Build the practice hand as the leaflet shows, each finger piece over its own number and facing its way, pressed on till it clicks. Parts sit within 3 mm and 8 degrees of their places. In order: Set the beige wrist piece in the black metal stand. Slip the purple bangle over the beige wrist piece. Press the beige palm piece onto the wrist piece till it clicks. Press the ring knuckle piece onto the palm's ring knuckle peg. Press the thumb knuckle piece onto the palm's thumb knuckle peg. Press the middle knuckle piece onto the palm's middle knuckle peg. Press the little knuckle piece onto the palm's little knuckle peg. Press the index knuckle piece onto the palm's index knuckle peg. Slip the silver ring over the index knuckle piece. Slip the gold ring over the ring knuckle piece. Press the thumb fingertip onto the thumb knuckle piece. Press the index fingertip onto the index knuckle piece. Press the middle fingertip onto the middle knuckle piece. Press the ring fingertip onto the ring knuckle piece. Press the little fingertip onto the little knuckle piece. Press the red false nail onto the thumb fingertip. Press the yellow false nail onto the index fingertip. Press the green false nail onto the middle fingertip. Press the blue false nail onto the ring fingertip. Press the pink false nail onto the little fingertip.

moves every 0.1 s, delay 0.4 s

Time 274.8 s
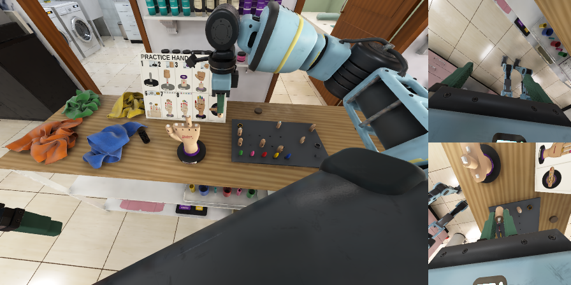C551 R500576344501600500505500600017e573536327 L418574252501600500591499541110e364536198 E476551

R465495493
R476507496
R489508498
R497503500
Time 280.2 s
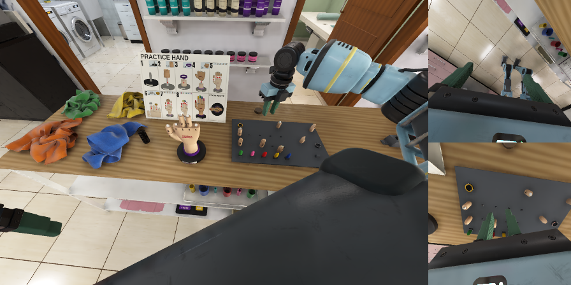C551 R562603369501600500598499520026e612546311 L418574252501600500591499541110e364535198 E476551

R511522504
R504510502500501500500
hold
hold
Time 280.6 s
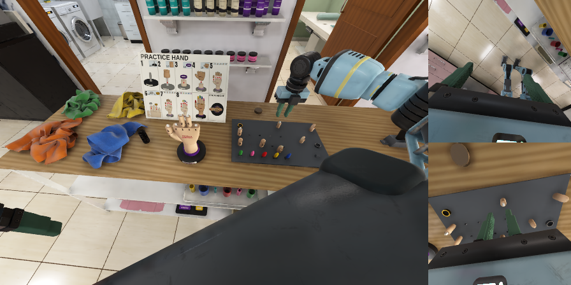C551 R578612374501600499600499496026e615549308 L418574252501600500591499541110e364536198 E476551

hold
hold
R500508500501501500500
R500517500
R500522499
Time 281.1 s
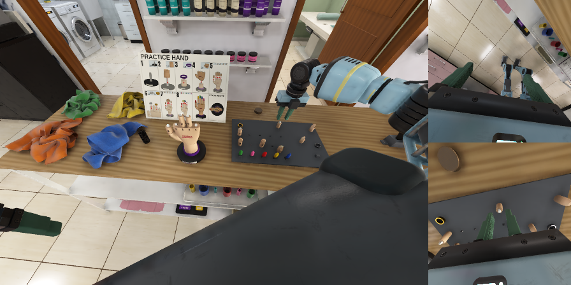C551 R579615375501600499600499495026e615550308 L418574252501600500591499541110e364536198 E476551

R499521500
R500515500
R500509500
hold
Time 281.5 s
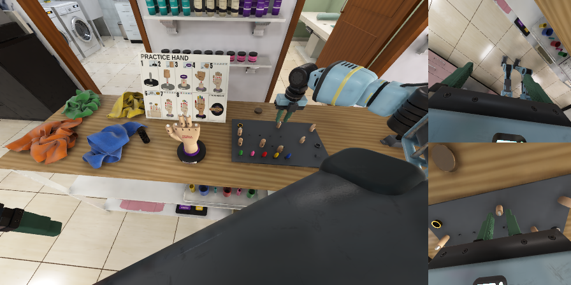C551 R579621375501600500600499494026e615552308 L418574252501600500591499541110e364536198 E476551

hold
R500500500500500500474
R500500500
hold
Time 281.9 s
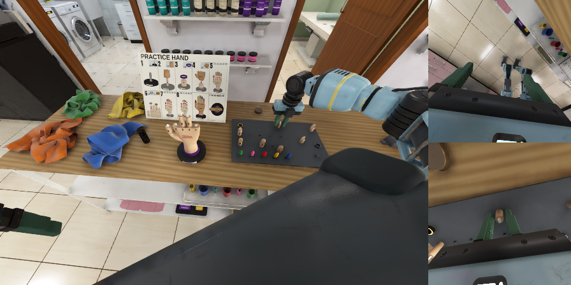C551 R579626374501600500600499495026e614553308 L418574252501600500591499541110e364536198 E476551

hold
hold
hold
R499483500
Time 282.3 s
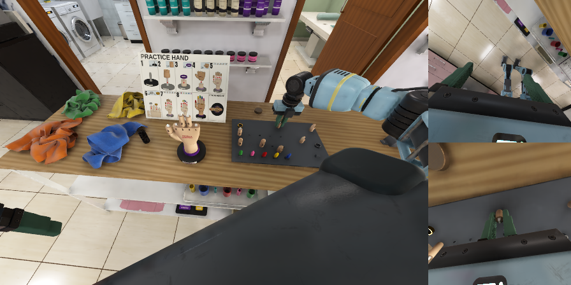C551 R579626374501600500600499495015e614553308 L418574252501600500591499541110e364536198 E476551

R497467499500499500500e504488498
R487461494500494500500e503485499
R474463489500487500500
R464470486500482500500
R457477484499480500500
R454480483499479500500
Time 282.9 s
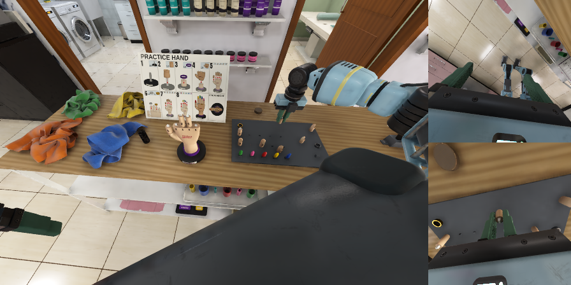C551 R578617374501600500600499496015e615551308 L418574252501600500591499541110e364536198 E476551

R454480482500478500500
R454481482500478500500e483492512
R454481482500478500500
R454480482500478500500
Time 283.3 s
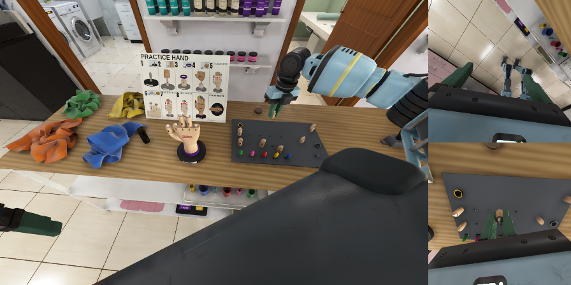C551 R561604368501600500597499524015e613547310 L418574252501600500591499541110e364536198 E476551

R455481482499479500500
R454481483499479500500
R454481483500478500500e468492514
R454481482500478500500e468490512
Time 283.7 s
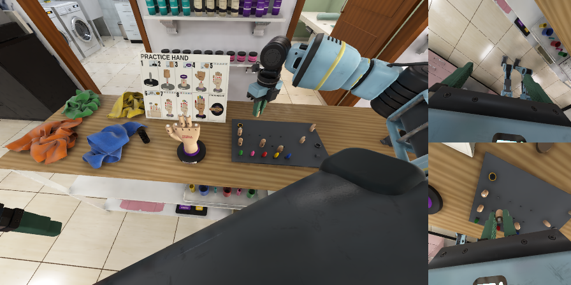C551 R538594359501600501581499559015e603544317 L418574252501600500591499541110e364535198 E476551

R455480482500479500500e465489511
R455480482499479500500e464489509
R454480483500478501500
R454481483500478500500
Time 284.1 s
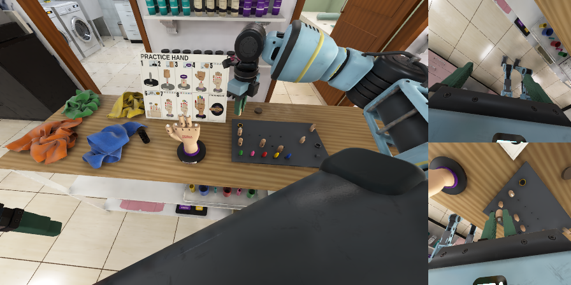C551 R517585351501600500557499582015e588540323 L418574252501600500591499541110e364535198 E476551

R455482483500479500500
R462488485500482500500
R471494488500486500500
R484498494500492501500
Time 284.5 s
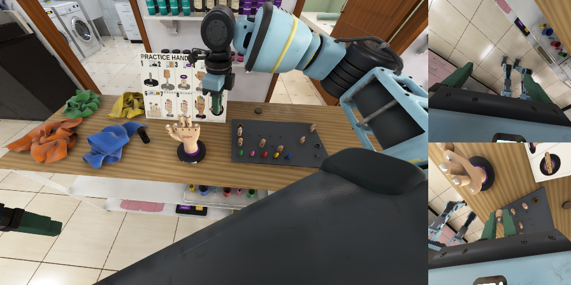C551 R497577343501600500527500596015e571536327 L418574252501600500591499541110e364536198 E476551

hold
hold
hold
R500513500500501500500e500503501
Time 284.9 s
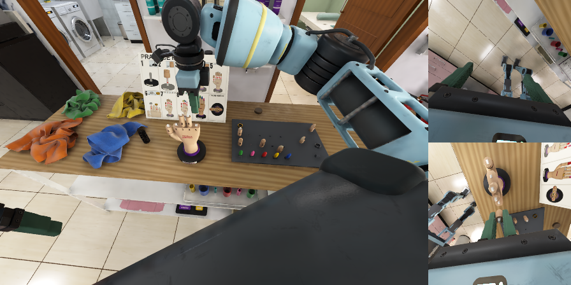C551 R484573338501600500506500600015e558534327 L418574252501600500591499541110e365536198 E476551

R500526500500501499500e502509501
R500528500e502512501
R500523500
R500518500
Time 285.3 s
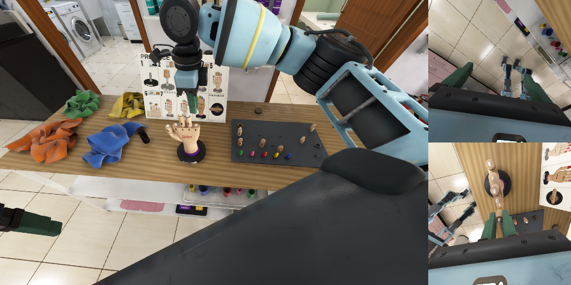C551 R484574338500600500506500600015e559534327 L418574252501600500591499541110e364535198 E476551

R500511500
R500508500
R500507500
R500508500
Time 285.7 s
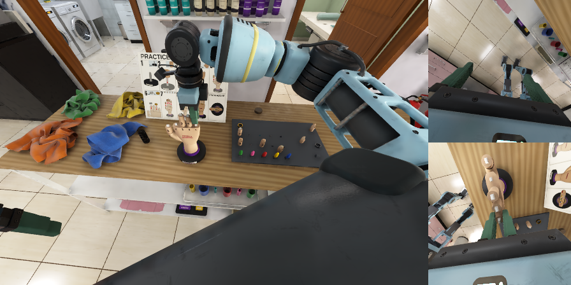C551 R484585338501600500506500600015e559539327 L418574252501600500591499541110e364535198 E476551

R500511500
R500512500
R500510499
R500508499
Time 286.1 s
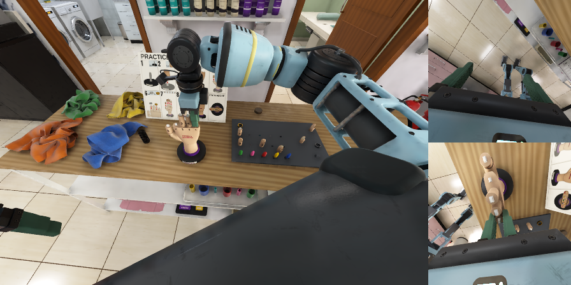C551 R484587338500600500507500600015e559540328 L418574252501600500591499541110e364536198 E476551

R500505499
R500501499
R500499499
R500498499
hold
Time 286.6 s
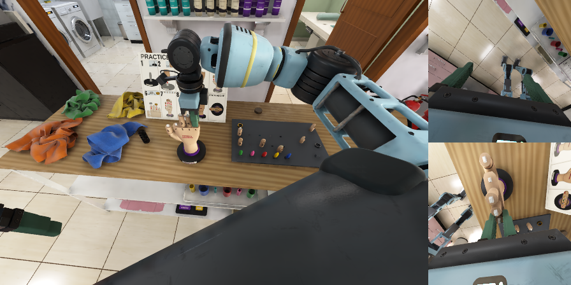C551 R484587338500600500507500600015e560541328 L418574252501600500591499541110e364536198 E476551

hold
R500498499500500500510
R500498499500500500509
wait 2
R500491501
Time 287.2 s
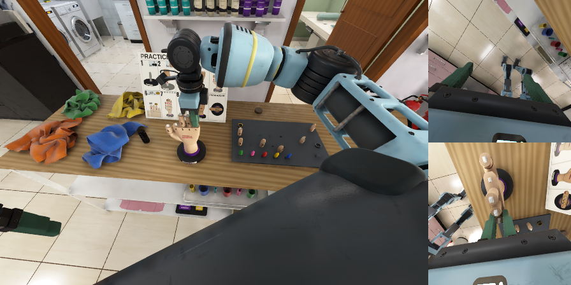C551 R484587338500600500507500600015e560541327 L418574252501600500591499541110e364535198 E476551

R501475501
R509473505
R523486512500501500500e520492499
R534505519500502500500e531500499
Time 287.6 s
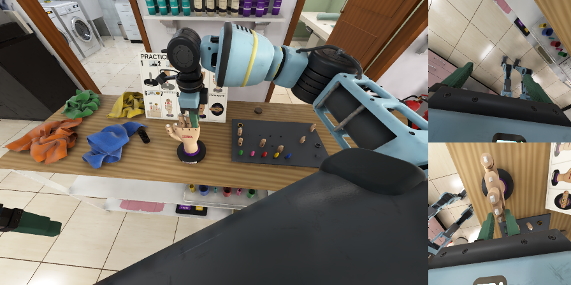C551 R484587338500600500507500600024e560541328 L418574252501600500591499541110e364535198 E476551

R538521521500502500500
R539530521499502500503
R538530521500503500500
R538531520
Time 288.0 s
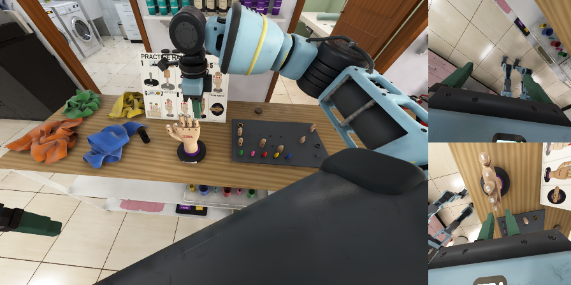C551 R491579342500600500508500600024e567537327 L418574252501600500591499541110e365536198 E476551

R538531520500502500500
R538531521500502500500
R538532521500502500500e524509492
R533531519500502500500
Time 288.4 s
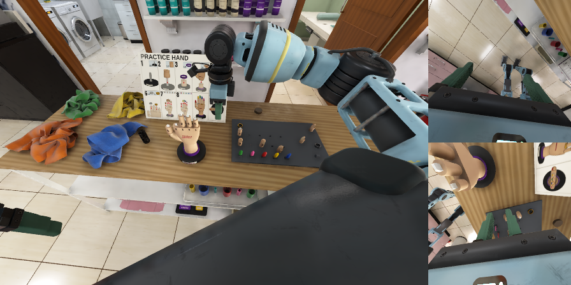C551 R508591351500600500511500599027e582544325 L418574252501600500591499541110e364536198 E476551

R525528514
R515521508501501500500
R506510503
hold
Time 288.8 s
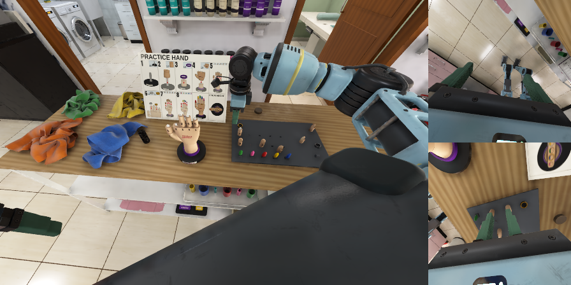C551 R525605360501600499514501599027e592549322 L418574252501600500591499541110e364536198 E476551

hold
hold
hold
R498508499499497500500
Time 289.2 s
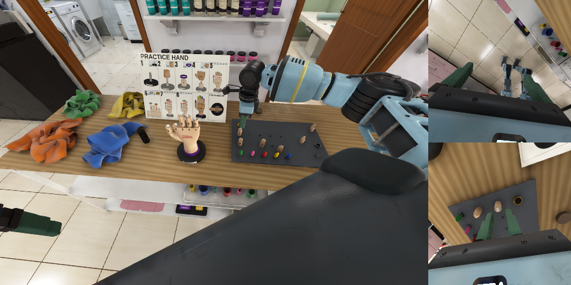C551 R531612363500600500515500599027e595551321 L418574252501600500591499541110e364535198 E476551

R498517498499494500500
R499522498500495500500
R500522499
R500517500
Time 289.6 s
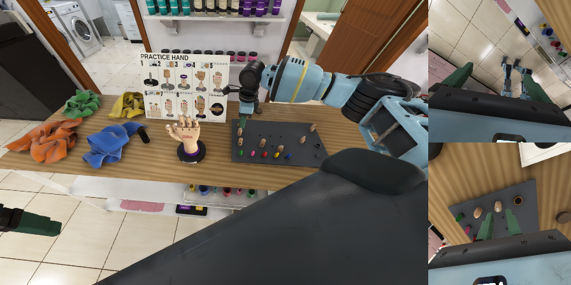C551 R530614363500600500513500599027e594552321 L418574252501600500591499541110e364535198 E476551

R500510500
hold
R500501500
R500500500500500500473
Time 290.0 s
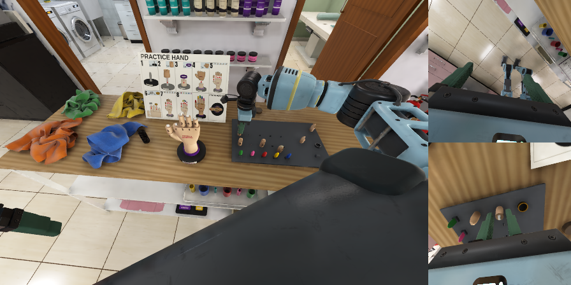C551 R530623362501600500509500600027e593556321 L418574252501600500591499541110e364535198 E476551

hold
hold
hold
hold
hold
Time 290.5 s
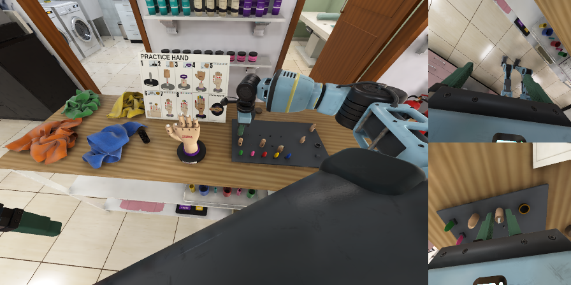C551 R530624362500600500509500600019e593556321 L418574252501600500591499541110e364535198 E476551

R500484500
R499466500e502484501
R492456497e498480503
R483456493e490482506
R472461489
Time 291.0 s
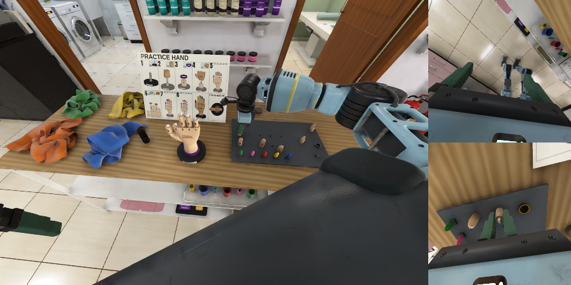C551 R530621362500600500509500600016e594555320 L418574252501600500591499541110e364535198 E476551

R463466487500499500500
R460469485
R459471485
R458471484e466485507
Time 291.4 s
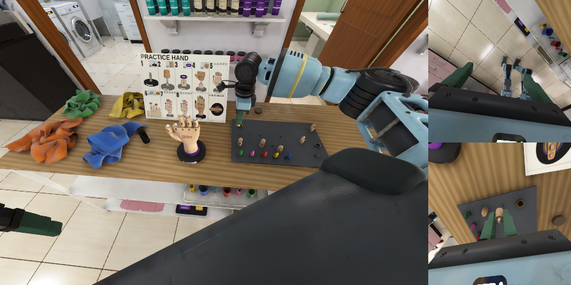C551 R522602360500600500509500600016e590547323 L418574252501600500591499541110e364536198 E476551

R458471484500499500500e465483505
R459471484e461484504
R459472485e460486502
R459471485e461483499
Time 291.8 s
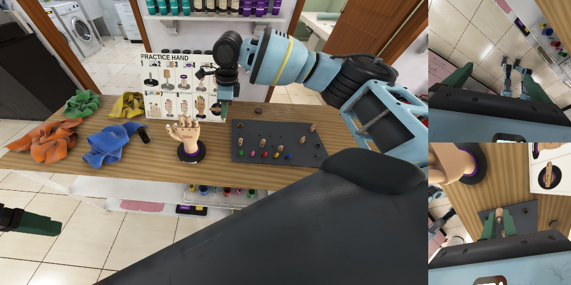C551 R504589353500600500508500600016e576542326 L418574252501600500591499541110e364536198 E476551

R458470485500499500500
R458471484
R460477484
R470495489
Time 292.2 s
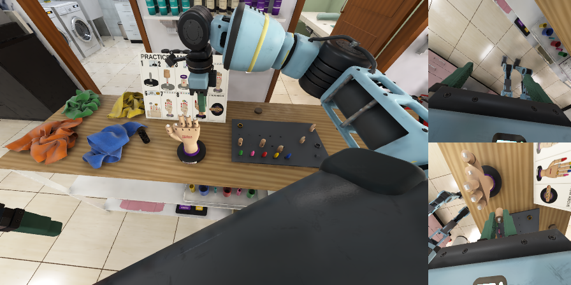C551 R486576346501600500508500600016e559535327 L418574252501600500591499541110e364536198 E476551

R482513493
R492514498
R498505500500499501500
R500500500
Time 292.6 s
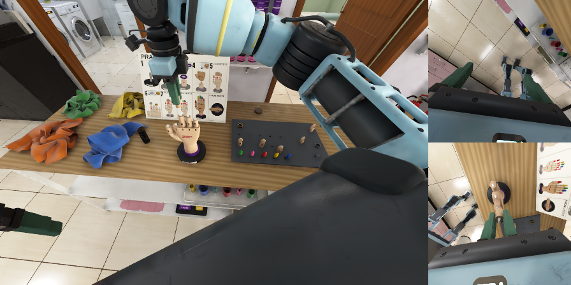C551 R469567340501600500507500600016e542530324 L418574252501600500591499541110e365536198 E476551

hold
R500502500
R500513500
R500524500
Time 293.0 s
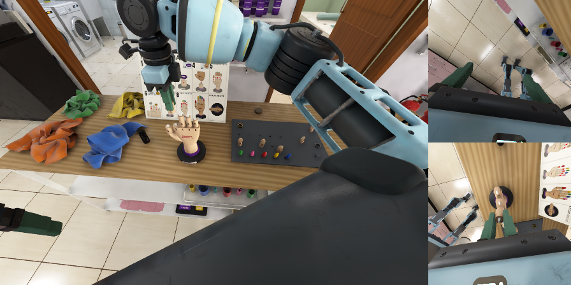C551 R467571339500600500506500600016e541532324 L418574252501600500591499541110e364536198 E476551

R500527500e503511502
R499524500
R500517500
R501511500
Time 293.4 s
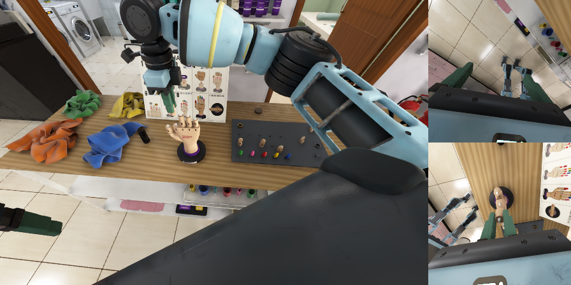C551 R467575339500600500506500600016e541533324 L418574252501600500591499541110e364536198 E476551

R500508500
R500508500
R500508500
R500511500
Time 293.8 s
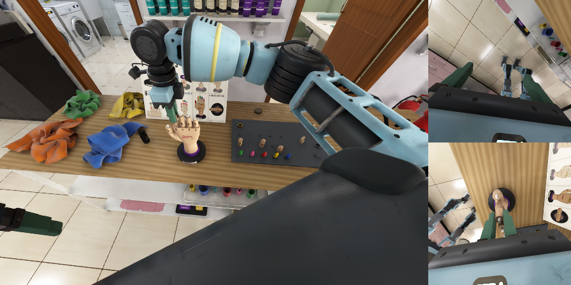C551 R467585339500600500506500600016e542538325 L418574252501600500591499541110e364536198 E476551

hold
hold
R500507499
R500504499
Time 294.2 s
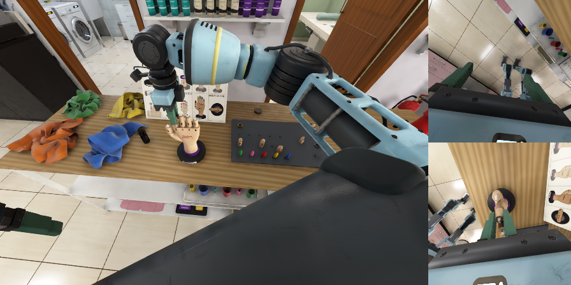C551 R466586339500600500506500600016e542539325 L418574252501600500591499541110e364536198 E476551

R500501499
R500498499
hold
hold
R500498499500500500510
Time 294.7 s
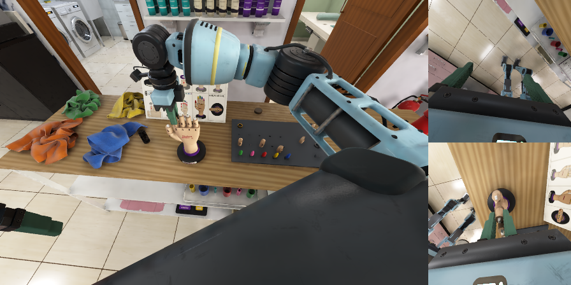C551 R467586339500600500506500600016e542539325 L418574252501600500591499541110e364536198 E476551

R500498499500500500508
R500498500
hold
R500491500
R500476500
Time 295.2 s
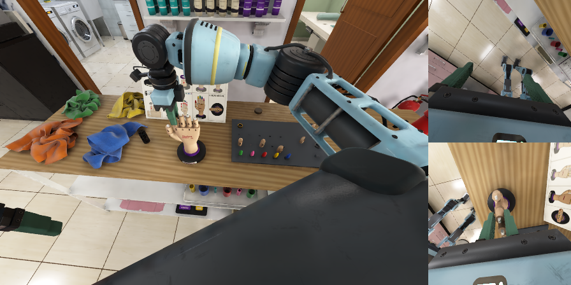C551 R467585339500600500506500600024e542539325 L418574252501600500591499541110e364536198 E476551

R510470500
R526475501e523486504
R540488502e539492506
R547503502
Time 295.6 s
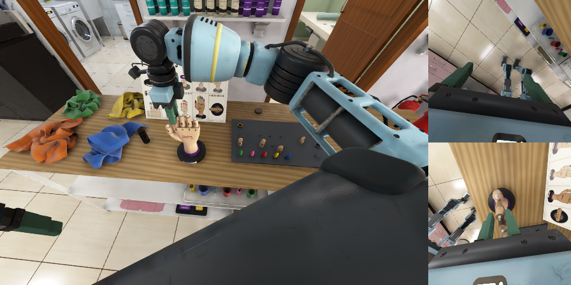C551 R467582339500600500506500600024e542538325 L418574252501600500591499541110e364536198 E476551

R549513502499500499503
R550516502
R550515502
R550515502500501500500
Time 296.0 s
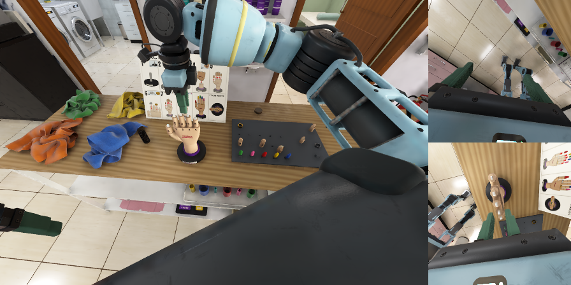C551 R482574339500600500506500600024e557534327 L418574252501600500591499541110e364536198 E476551

R549515502e549507490
R549516502
R550515502
R550515502499500499503
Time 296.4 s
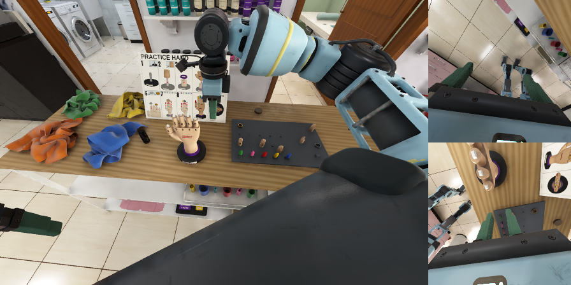C551 R504581340500600500507500600027e579539326 L418574252501600500591499541110e364536198 E476551

R550515502
R549515502500500500500
R549515502
R550515502
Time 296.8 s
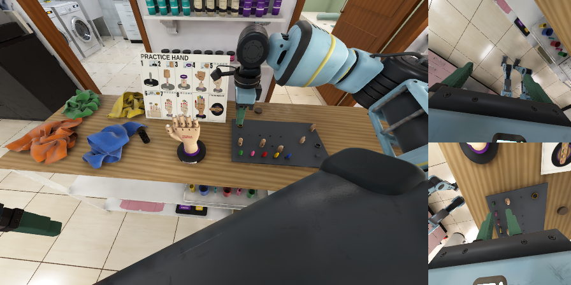C551 R524587341500600500507500600028e595542321 L418574252501600500591499541110e364536198 E476551

R550514502500500500503
R549514502
R549515502
R549515502
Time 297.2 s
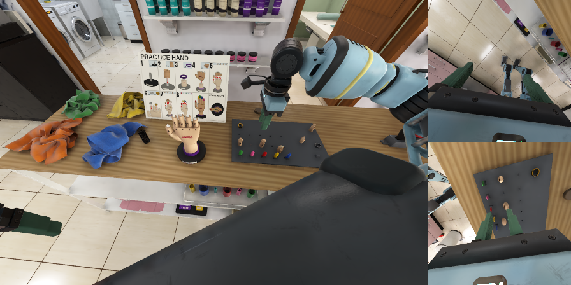C551 R549594342500600500507500600030e617545307 L418574252501600500591499541110e364536198 E476551

R550515502
R550515502
R550515502
R549515502500501499500
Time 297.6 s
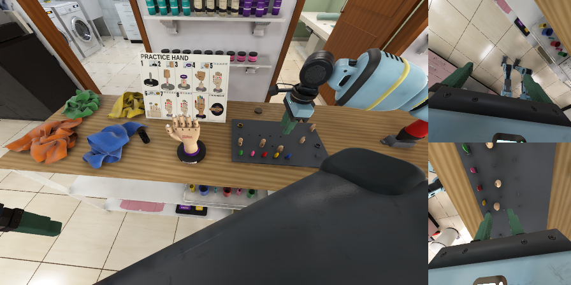C551 R571601343500600500507500600033e630545293 L418574252501600500591499541110e364536198 E476551

R549515502
R549515502
R544516502
R533518502
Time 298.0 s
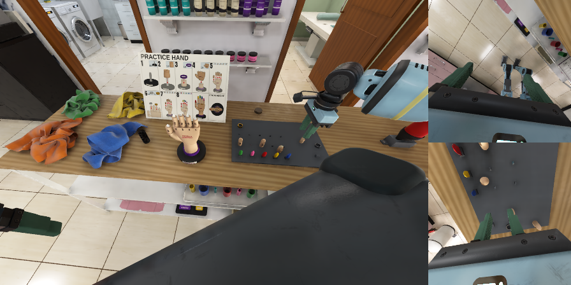C551 R593607344501600499507501600033e637543281 L418574252501600500591499541110e364536198 E476551

R520515501e503504496
R508507500
R502501500
hold
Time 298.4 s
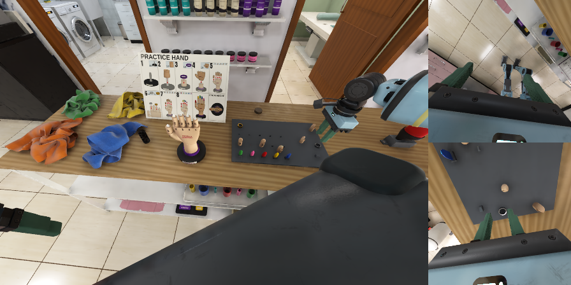C551 R612614345501600499507501600033e640541275 L418574252501600500591499541110e364536198 E476551

hold
R500509500
R500518501
R500522501
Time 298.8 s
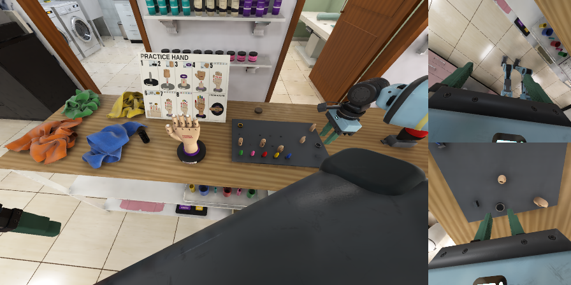C551 R615616344501600499507501600033e640542275 L418574252501600500591499541110e364535198 E476551

R499520500
R500515500
R500509500
R500504500
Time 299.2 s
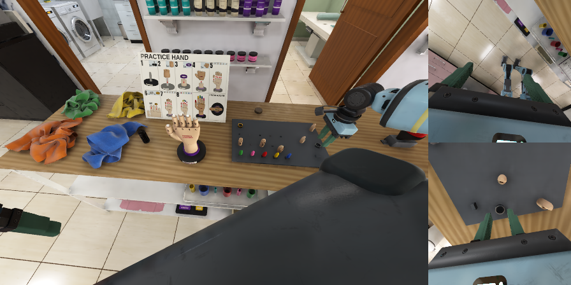C551 R615622344501600499507501600033e639543276 L418574252501600500591499541110e364535198 E476551

hold
R500500500500500501467
hold
hold
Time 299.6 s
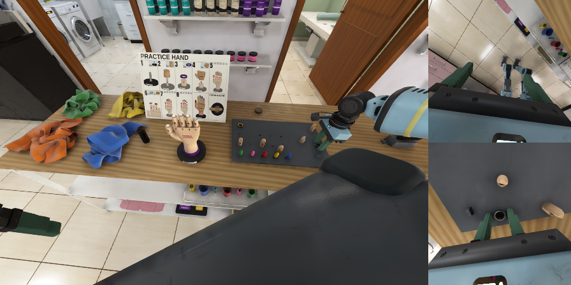C551 R615627344502600499507501600033e639543278 L418574252501600500591499541110e364535198 E476551

hold
hold
hold
R499484500
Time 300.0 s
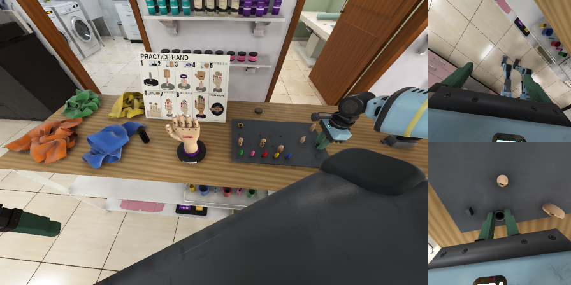C551 R615627344501600499507501600022e639543277 L418574252501600500591499541110e364535198 E476551

R497468500
R486461499
R471463499
R460472498
R453481498
R450485498
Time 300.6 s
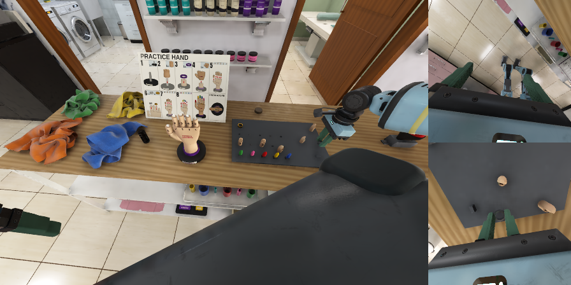C551 R613618344501600499507500600022e640542275 L418574252501600500591499541110e364535198 E476551

R449486498500499500500
R449486498
R450486498e483501530
R450485498
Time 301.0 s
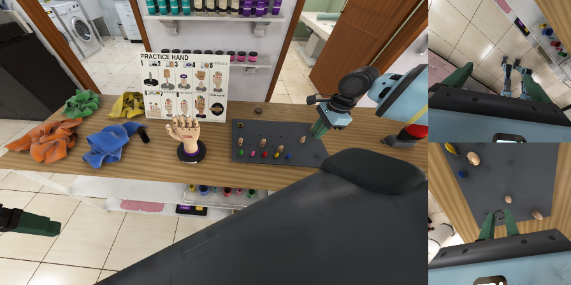C551 R598607344501600500507500600022e638542279 L418574252501600500591499541110e364535198 E476551

R450484499
R450487498
R449486498
R449485498499499500500e467497531
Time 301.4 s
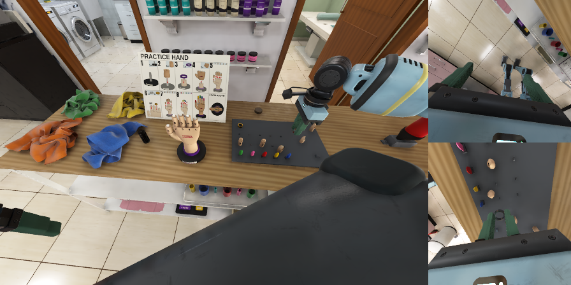C551 R575601343501600500507500600022e631544291 L418574252501600500591499541110e364535198 E476551

R450485498e463494530
R450485498
R450486498
R450485498
